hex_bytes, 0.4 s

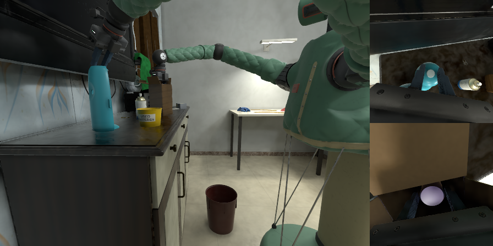R -147 -8 1034, 0 100 0, 48 0 88, 60. L -309 -114 627, -60 72 34, 49 0 87, 28. Base. Camera 1077, 0 17 98, 100 2 0

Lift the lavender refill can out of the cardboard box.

8047FF820800800800D26800800800800800800BD9800800800
